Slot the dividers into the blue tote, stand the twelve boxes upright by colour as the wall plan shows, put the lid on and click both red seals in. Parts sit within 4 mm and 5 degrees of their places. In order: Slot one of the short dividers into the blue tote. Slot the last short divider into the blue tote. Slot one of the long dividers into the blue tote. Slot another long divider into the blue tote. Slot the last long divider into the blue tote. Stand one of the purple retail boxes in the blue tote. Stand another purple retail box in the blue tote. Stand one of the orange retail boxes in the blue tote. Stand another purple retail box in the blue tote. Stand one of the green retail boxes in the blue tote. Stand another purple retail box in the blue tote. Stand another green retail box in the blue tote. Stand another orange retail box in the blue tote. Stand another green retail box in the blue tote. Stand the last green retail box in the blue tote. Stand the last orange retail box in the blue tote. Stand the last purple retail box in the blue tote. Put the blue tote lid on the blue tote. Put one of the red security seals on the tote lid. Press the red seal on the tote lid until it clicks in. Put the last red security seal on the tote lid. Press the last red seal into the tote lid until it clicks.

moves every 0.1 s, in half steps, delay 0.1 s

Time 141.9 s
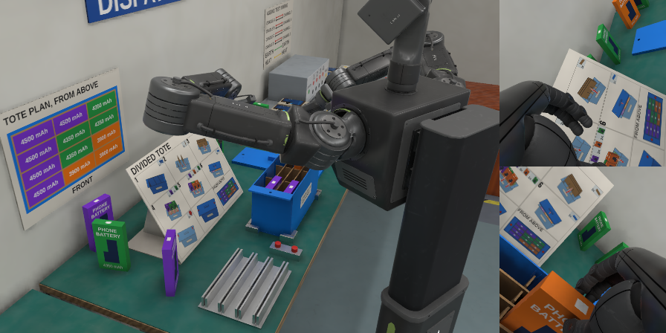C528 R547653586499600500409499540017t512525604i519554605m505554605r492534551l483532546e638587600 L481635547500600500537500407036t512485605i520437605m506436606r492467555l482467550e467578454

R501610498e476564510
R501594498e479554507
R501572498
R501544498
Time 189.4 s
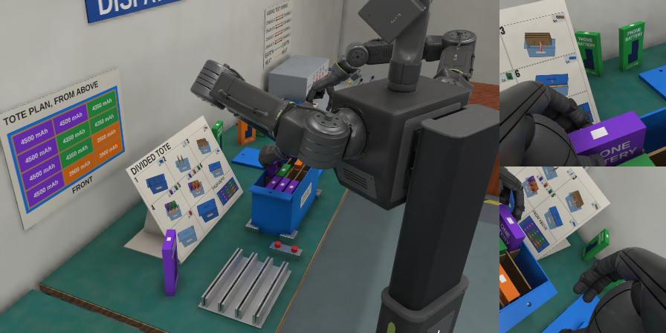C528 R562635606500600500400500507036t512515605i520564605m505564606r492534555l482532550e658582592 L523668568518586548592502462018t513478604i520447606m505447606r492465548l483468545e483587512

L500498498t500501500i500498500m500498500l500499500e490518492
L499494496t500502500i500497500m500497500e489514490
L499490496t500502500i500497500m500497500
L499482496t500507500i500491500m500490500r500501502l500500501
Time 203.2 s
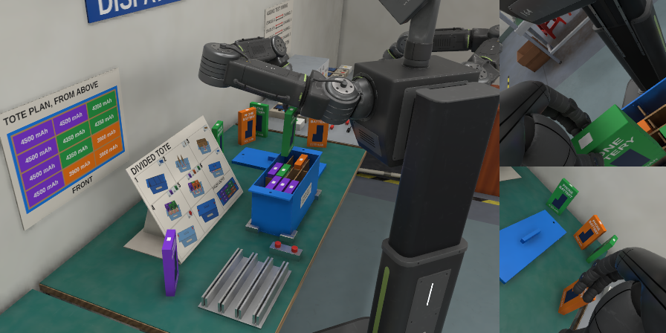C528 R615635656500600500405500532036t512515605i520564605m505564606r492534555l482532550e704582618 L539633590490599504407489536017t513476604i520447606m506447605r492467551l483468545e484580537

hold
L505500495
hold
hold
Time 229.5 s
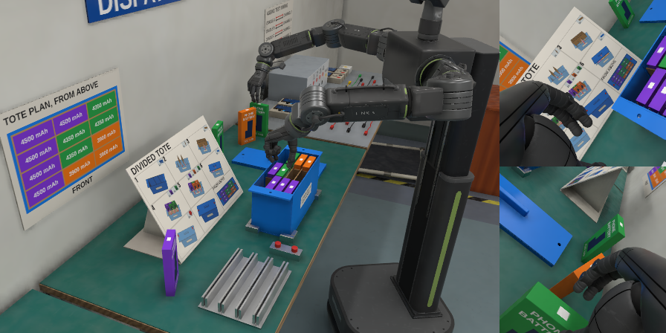C528 R514671719500600500453500412036t512515605i520564606m506565605r491533555l482532550e591603730 L524635510500600500572500431036t512485604i520436605m505437605r492466555l482467550e613585490

Rt500505500i500494500m500495500
Rt500505500i500494500m500495500
Rt500506500i500494500m500495500
Rt500506500i500494500m500495500
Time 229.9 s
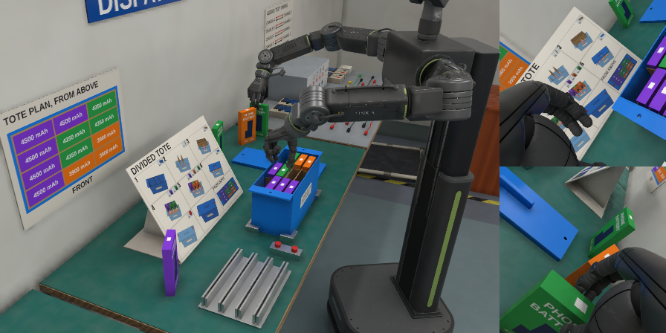C528 R514676719500600500453500412024t512521605i520556606m506558605r491533555l482532550e590604730 L524635510500600500572500431036t512485604i520436605m505437605r492466555l482467550e613585490

Rt500506499i500494499m500495500
Rt500500499i499499499m500495500
Rt500504499i499497499m499500500
Rt501512497i499494498m499498498
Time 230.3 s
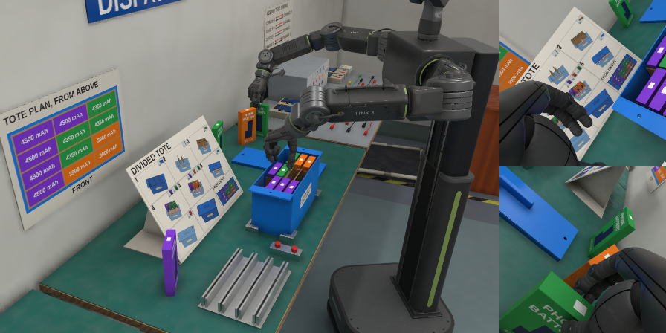C528 R514676719500600500453500412020t512522605i520554605m506554606r491533555l482532550e590604730 L524635510500600500572500431036t512485604i520436605m505437605r492466555l482467550e613585490

R502498500t502520495i499491498m499495498r500500498l500500498
Rt503523492i498488496m500491496l501500498
Rr500500497
Rt502520493l501500498
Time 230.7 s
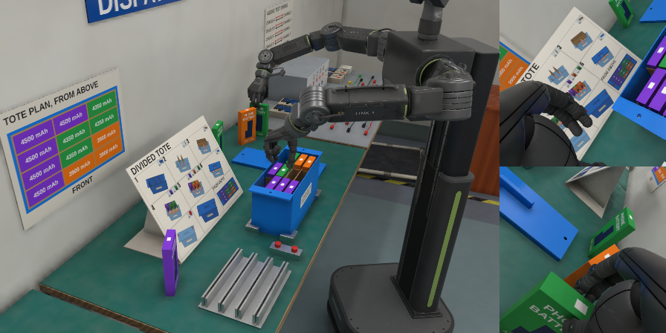C528 R514676719500600500453500412017t512525605i520554606m505555605r491533553l482532548e590604730 L524635510500600500572500431036t512485604i520436605m505437605r492466555l482467550e613585490

Ri498487496r500500498
Ri499489497l501499498
Rt503520493
hold
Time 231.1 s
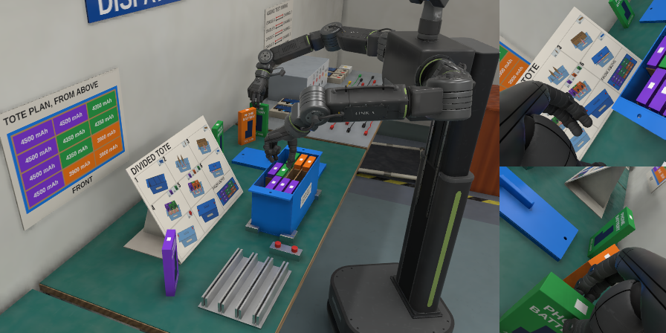C528 R514676719500600500453500412016t512525605i521554606m506555605r492533551l483532546e590604730 L524635510500600500572500431036t512485604i520436605m505437605r492466555l482467550e613585490

hold
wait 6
R502484500
R502466500
R502442500
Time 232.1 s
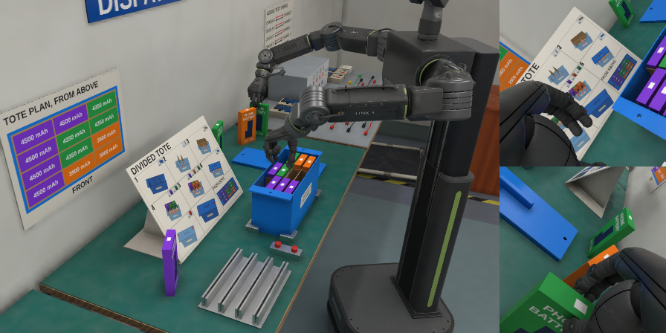C528 R514674719500600500453500411016t512525605i521554606m506555605r492533551l483532546e591603730 L524635510500600500572500431036t512485604i520436605m505437605r492466555l482467550e613585490

R504424499
R504408499
R502394500
R503380495e516464506
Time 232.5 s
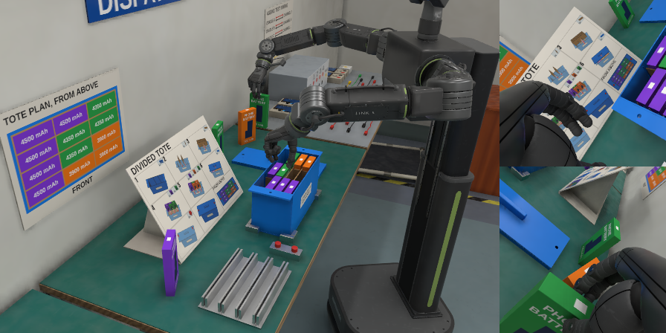C528 R514660719500600500453500412016t512525605i521554606m506555605r492533551l483532546e594599732 L524635510500600500572500431036t512485604i520436605m505437605r492466555l482467550e613585490

R504368489500502500500e514462507
R509368467500510500500e525462510
R511376444500518500500
R518398413500530498500
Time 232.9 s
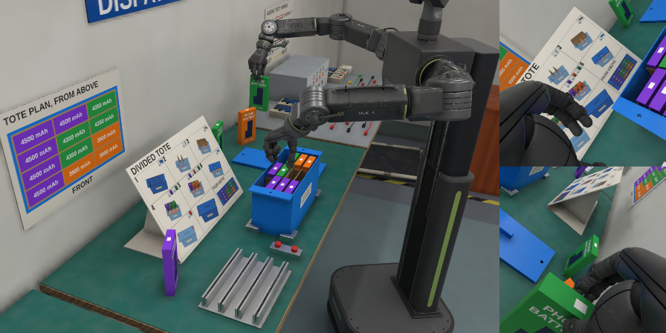C528 R515640715499600500449500414016t512525605i521554606m506555605r492533551l483532546e598593734 L524635510500600500572500431036t512485604i520436605m505437605r492466555l482467550e613585490

R521420390500538498500
R523442373498544499500
R523456365498546500500
R524468361498548500500e495480495
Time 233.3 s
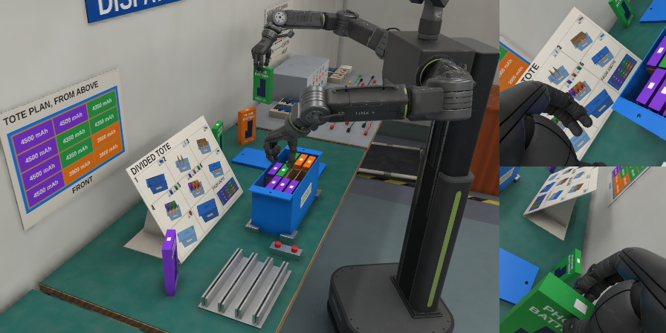C528 R518629696500600501431501428016t512525605i521554606m506555605r492533551l483532546e603591736 L524635510500600500572500431036t512485604i520436605m505437605r492466555l482467550e613585491

R526476358498548500500e481472488
R525484356498548500500e467466481
R527492356498548500500e449460469
R525496356498548500500e436450458
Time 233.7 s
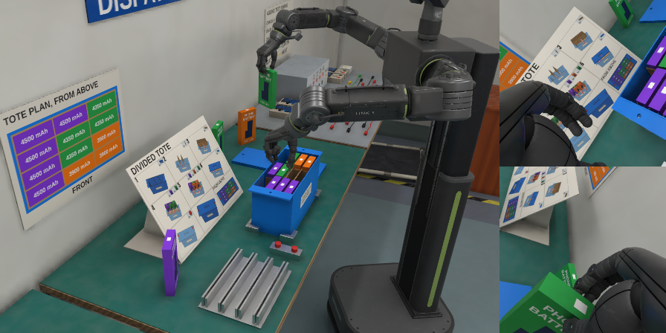C528 R521626673500600501414501449016t512525605i521554606m506555605r492533551l483532546e598586733 L524635510500600500572500431036t512485604i520436605m505437605r492466555l482467550e613585491

R526498358498548500500
R526498358496548501500
R526498358498548500500
R526500358498548500500e403438385
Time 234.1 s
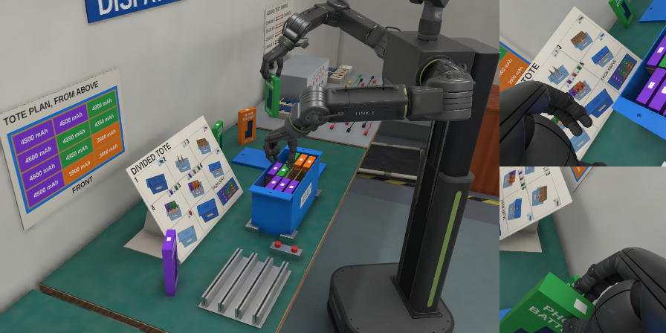C528 R525626649500600501404501474016t512525605i521554606m506555605r492533551l483532546e585577722 L524635510500600500572500431036t512485604i520436605m505437605r492466555l482467550e613585490

R526500358498548500500e410426363
R526504358498548500500e425412339
R526508358498546500500e444404318
R526516360498548500500e466404298
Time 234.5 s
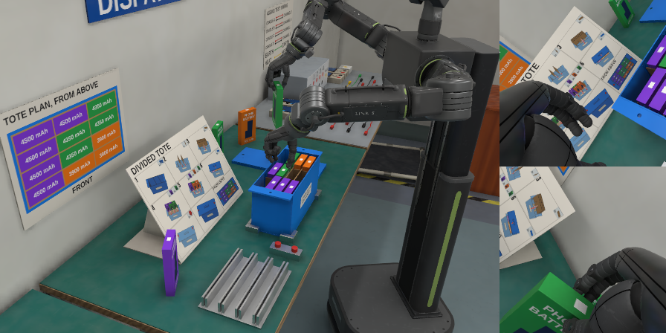C528 R529627626501600500400501500016t512525605i521554606m506555605r492533551l483532546e571564698 L524635510500600500572500431036t512485604i520436605m505437605r492466555l482467550e613585490

R527520362499548502500e488414287
R526524366499548502500e500444290
R524524375499544502500e503480312
R520522394500538500500
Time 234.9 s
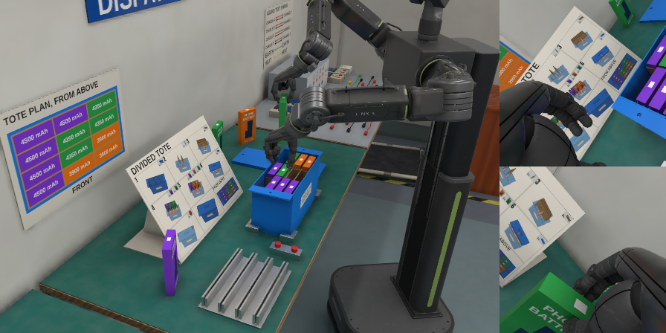C528 R532630603500600500404500527016t512525605i521554606m506555605r492533551l483532546e570552664 L524635510500600500572500431036t512485604i520436605m505437605r492466555l482467550e613585490

R517518418500530500500
R513512450
hold
hold
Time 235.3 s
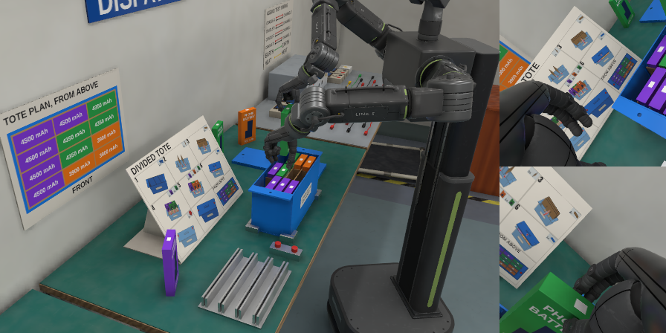C528 R534633592500600500408500539016t512525605i521554606m506555605r492533551l483532546e570555650 L524635510500600500572500431036t512485604i520436605m505437605r492466555l482467550e613585491

R502498501498500500500
hold
hold
hold
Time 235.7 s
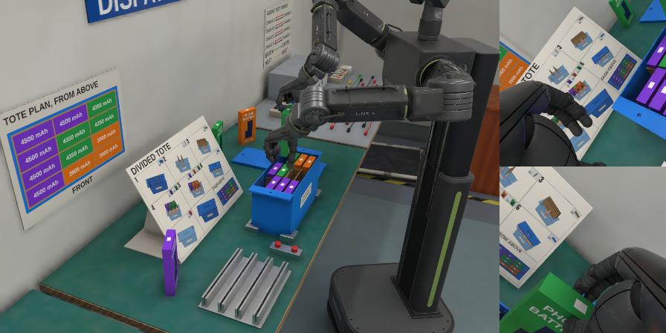C528 R534633592500600500408500540016t512525605i521554606m506555605r492533551l483532546e570555650 L524635510500600500572500431036t512485604i520436605m505437605r492466555l482467550e613585490

hold
R501498506
hold
hold
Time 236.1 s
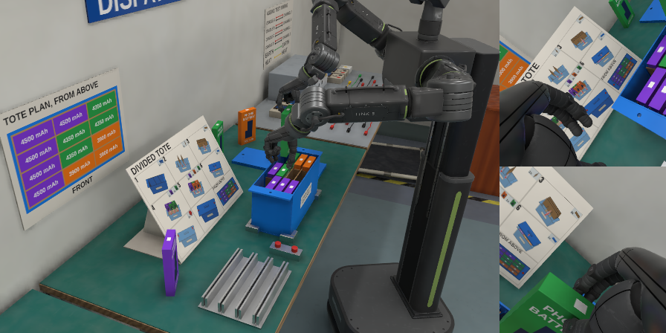C528 R534633592500600500408500539016t512525605i521554606m506555605r492533551l483532546e570555650 L524635510500600500572500431036t512485604i520436605m505437605r492466555l482467550e613585490

hold
hold
R500502500500506502500
R498506499501510504500e492516485
R498516499501512504500
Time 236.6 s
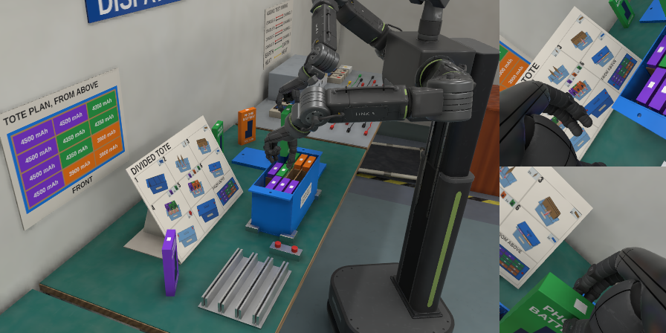C528 R534633592500600500409500541016t512525605i521554606m506555605r492533551l483532546e569556650 L524635510500600500572500431036t512485604i520436605m505437605r492466555l482467550e613585490

R500524500e481532490
R500530502e478536495
R500532502e477538499
R503534503e479538499
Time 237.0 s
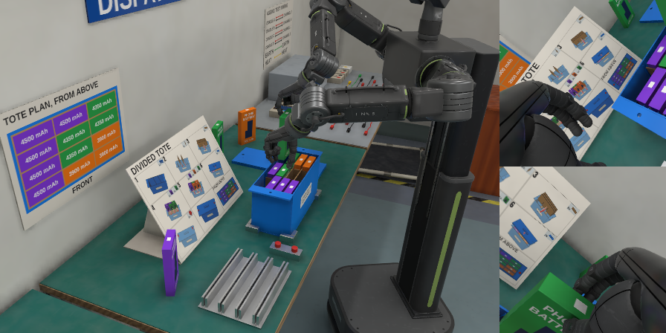C528 R533637592499600501411498545016t512525605i521554606m506555605r492533551l483532546e566561649 L524635510500600500572500431036t512485604i520436605m505437605r492466555l482467550e613585490

R503532503e481536496
R503522503
R502512501
hold
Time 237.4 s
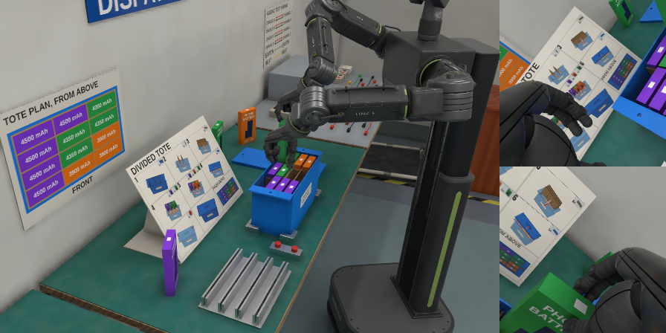C528 R533642592498600500411498545016t512525605i521554606m506555605r492533551l483532546e564565649 L524635510500600500572500431036t512485604i520436605m505437605r492466555l482467550e613585490

hold
R503498503
hold
R503508503
R503528503
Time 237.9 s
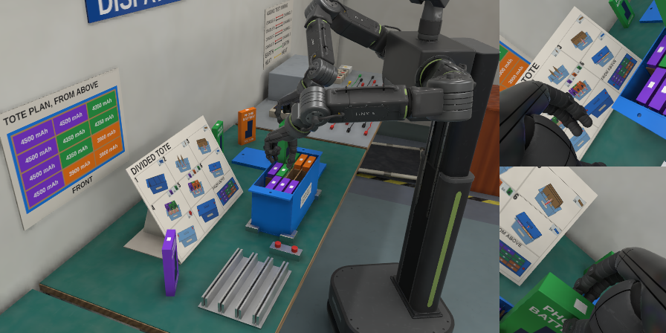C528 R533643592498600500411498545016t512525605i521554606m506555605r492533551l483532546e564565649 L524635510500600500572500431036t512485604i520436605m505437605r492466555l482467550e613585490

R503554503e483544490
R501576504e476564487
R501590504e473578490
R503594503e476580487
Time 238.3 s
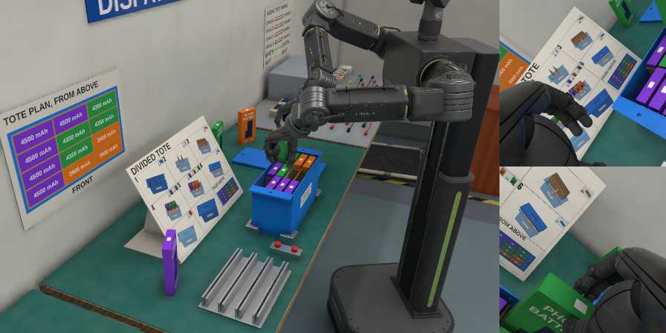C528 R533654592499600501411498545016t512525605i521554606m506555605r492533551l483532546e561573647 L524635510500600500572500431036t512485604i520436605m505437605r492466555l482467550e613585490

R503586503e481576488
R503570503e486562493
R503548503e490548494
Re495526497
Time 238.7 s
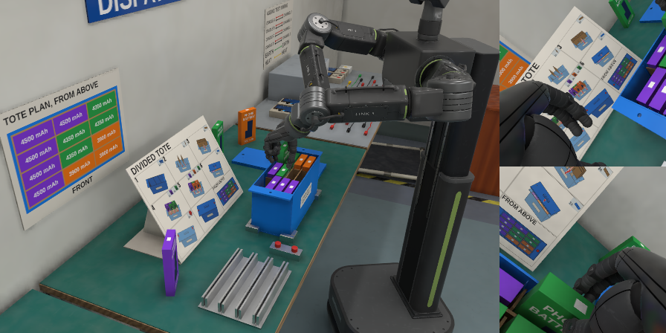C528 R533666592499600501411498545016t512525605i521554606m506555605r492533551l483532546e558584646 L524635510500600500572500431036t512485604i520436605m505437605r492466555l482467550e613585490

hold
hold
hold
R502500501t502515495i498492497m499493497l499500500
Rt501505499i499497499m500498499l499500500
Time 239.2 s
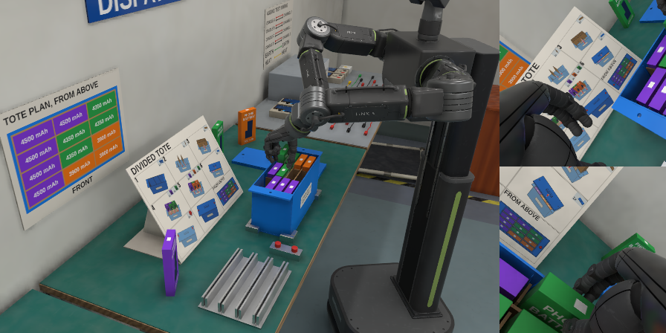C528 R533668592498600500411498545017t512525605i521554606m506555605r492533551l483532546e558585646 L524635510500600500572500431036t512485604i520436605m505437605r492466555l482467550e613585490

Rt500499500i500501500m500501500l501500500
Rt500499500i500501500m500501500l501500500
R503494503t500499500i500502500m500502500
R503490503t500498500i500502500m500502500
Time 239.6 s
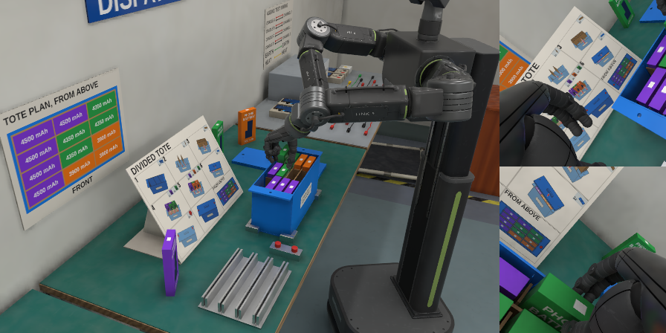C528 R534668592498600500411498545021t512522605i521556606m506556605r492533551l483532546e558585646 L524635510500600500572500431036t512485604i520436605m505437605r492466555l482467550e613585490

R503482503t500495500i500507500m500505500r500500501l500500501
R502474501t501492500i500509500m500508500r500500502l500501502e505478497
R502462501i499506500m500505500r500501503e507470496
R502454501r500501503l500501502e510462498
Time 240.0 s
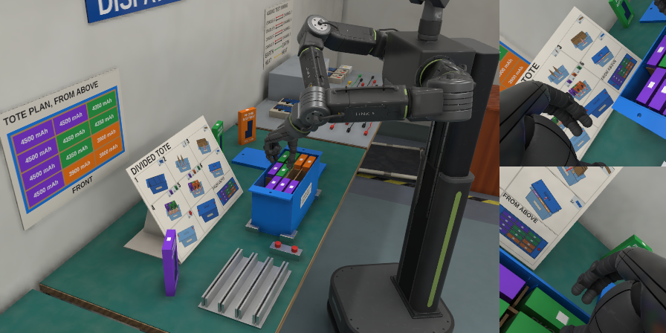C528 R534664592498600500411498545035t512516605i521564606m506563605r492533553l482532548e559582647 L524635510500600500572500431036t512485604i520436605m505437605r492466555l482467550e613585490

R502462501r500500502l500501502e506474501
R503478503500502500500r500500502l500500501
Rl500500501
hold
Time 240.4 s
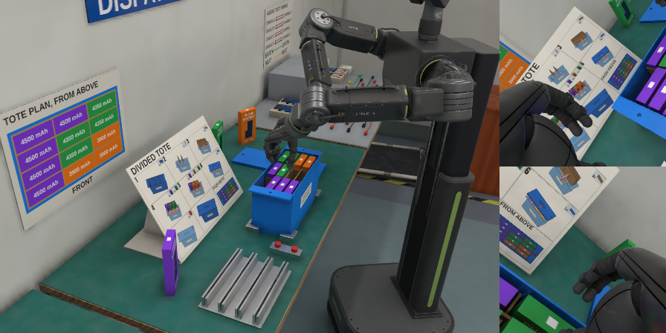C528 R534660592498600500411498545037t513514605i520564606m506563605r492534555l482533549e559578647 L524635510500600500572500431036t512485604i520436605m505437605r492466555l482467550e613585490

Rt500501500
hold
B501502499
Ri500500499 B503509495
B506519489
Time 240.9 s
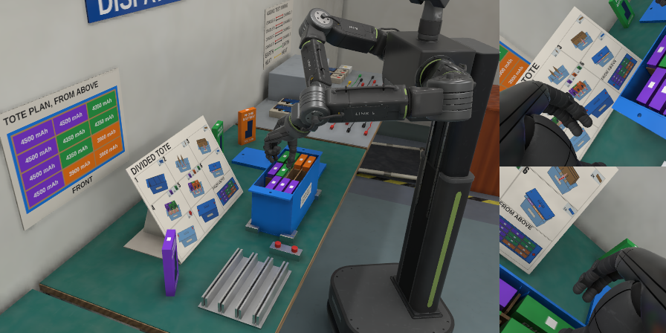C528 R533660592498600500411498546036t513515605i520564606m506563605r492534556l482533550e559578646 L524635510500600500572500430036t512485604i520436605m505437605r492466555l482467550e612585489

B509530483
B512539478
B514546473
B517552470
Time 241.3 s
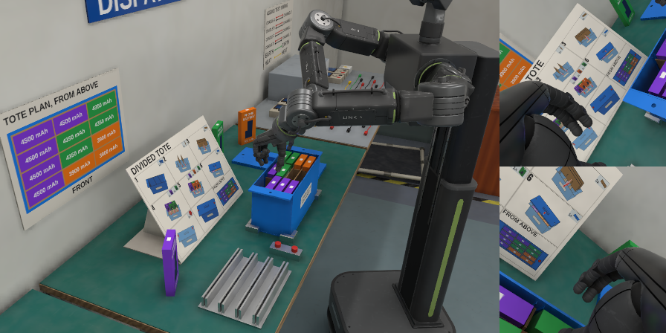C528 R529660583498600500414498551036t513515605i520564605m506563605r492534556l482533550e558578636 L514635502500600500568500426036t512485604i520436605m505437605r492466555l482467550e601585477

B518556467
B519558466
B519558466
B518556468
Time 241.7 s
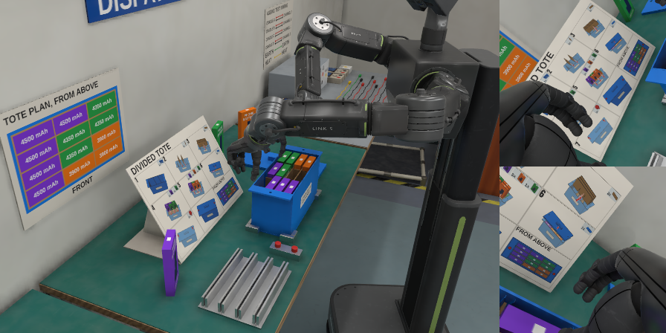C528 R521660571498600501419498559036t513515605i520564605m506563605r492534556l482533550e555578621 L498635492500600500560500420036t512485604i520436605m505437605r492466555l482467550e583585458

B517552470
B515546473
R503498505 B512539477
B509530482
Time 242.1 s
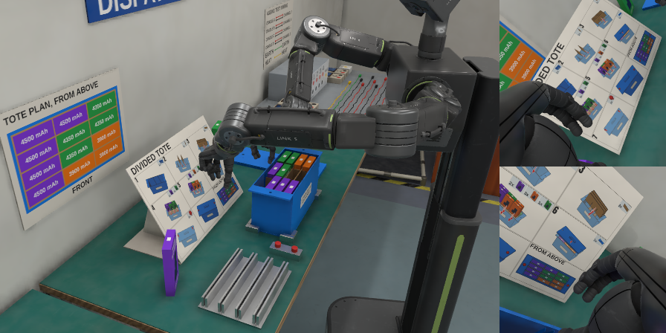C528 R513660561499600501424498565036t513515605i520564605m506563605r492534556l482533550e552578609 L484635484500600500554500416036t512485604i520436605m505437605r492466555l482467550e567585444

B506520488
B503509495
hold
hold
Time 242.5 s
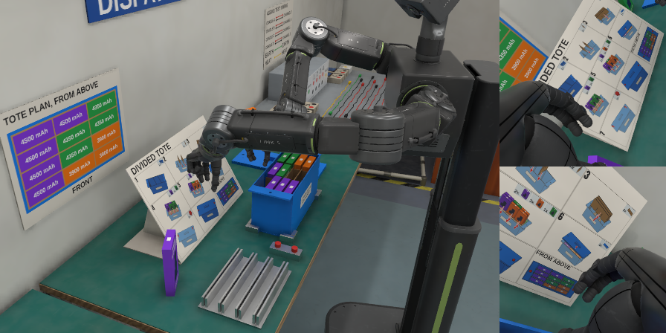C528 R511660559499600501426498567036t513515605i520564605m506563605r492534556l482533550e551578606 L481635483500600500552500414036t512485604i520436605m505437605r492466555l482467550e562585441

hold
hold
hold
hold
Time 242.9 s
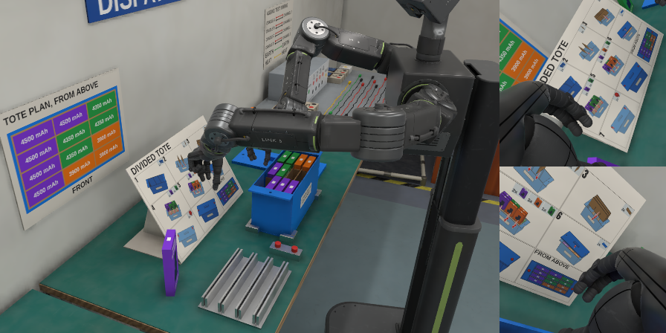C528 R511660559499600501426498567036t513515605i520564605m506563605r492534556l482533550e550578606 L481635483500600500552500414036t512485604i520436605m505437605r492466555l482467550e562585441

hold
hold
R495500524500496500500t500496499i500504500m500504500
R484500547500494500500t500494499i500505500m500506500e505488532
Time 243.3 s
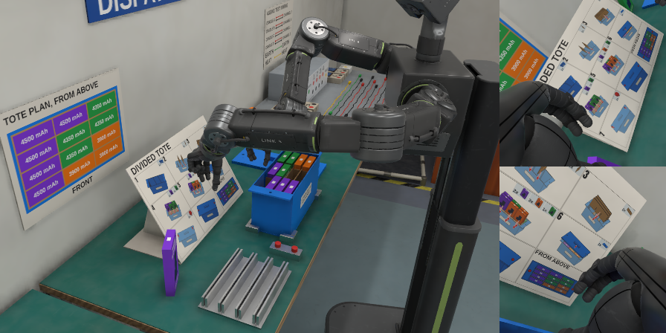C528 R511660560498600501425498567037t513515605i520565605m506564605r492534556l482533550e551578606 L481635483500600500552500414036t512485604i520436605m505437605r492466555l482467550e562585441

R472502581500490500500t500495500e510482559
R464502607500486500500e515482579
R458502627500482500500e519488598
R454502636500482500500e524494603
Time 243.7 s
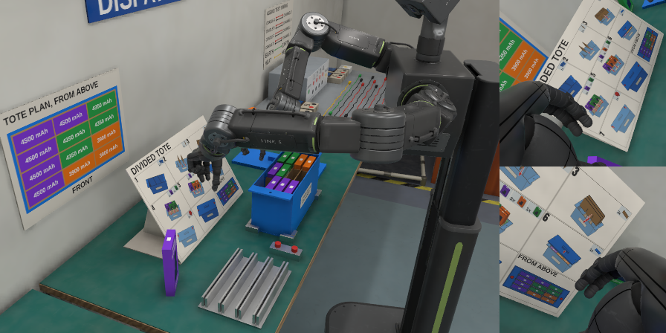C528 R505661575499600501421499561047t513510605i520569605m506569605r492534556l482533550e553575618 L481635483500600500552500414036t512485604i520436605m505437605r492466555l482467550e562585441

R453502639500480500500e531508614
R453502639500480500500e535534623
R453502641500480500500e540556626
R452504643500482500500e547564620
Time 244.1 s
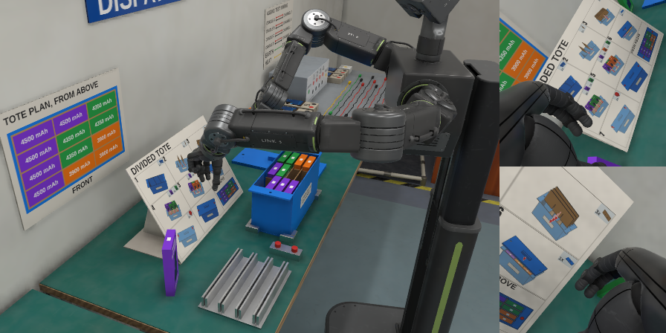C528 R497661597499600500414499552047t513510605i520569605m506569605r492534556l482533550e558579638 L481635483500600500552500414036t512485604i520436605m505437605r492466555l482467550e562585441

R452504643500482500500e549558601
R452504643500482500500e546542580
R453502641500482502500e541530562
R453502641500482502500
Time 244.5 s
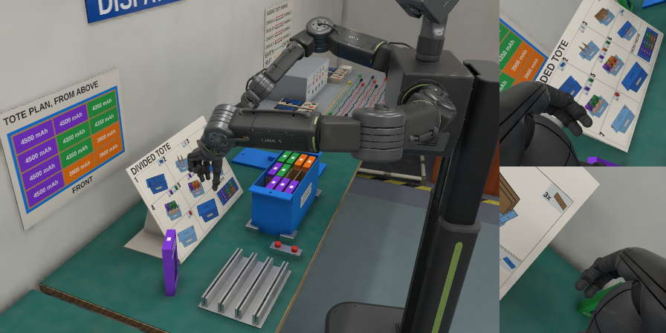C528 R489662620500600500409500542047t513510605i520569605m506569605r492534556l482533550e566586653 L481635483500600500552500414036t512485604i520436605m505437605r492466555l482467550e562585441

R451502639500482502500e530536540
R451502639500482502500
R453504639499482502500
R454504634499482502500
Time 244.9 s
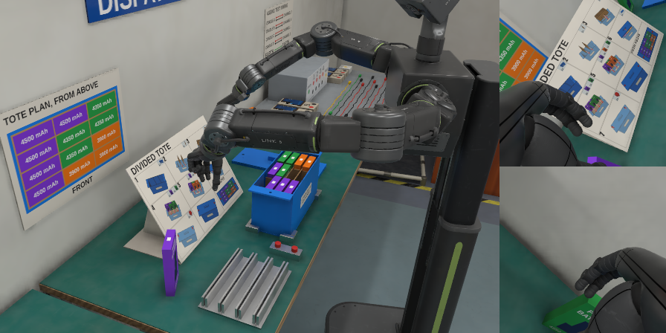C528 R481663643501600500405501533047t513510605i520569605m506569605r492534556l482533550e570592659 L481635483500600500552500414036t512485604i520436605m505437605r492466555l482467550e562585441

R460502616499484502500
R468500592500488502500
R480498556500492502500
hold
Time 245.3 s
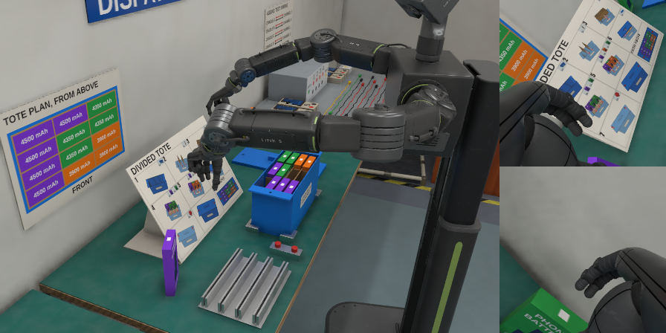C528 R475663660500600500403501525047t513510605i520569605m506569605r492534556l482533550e570598659 L481635483500600500552500414036t512485604i520436605m505437605r492466555l482467550e562585441

R497498507
hold
hold
hold
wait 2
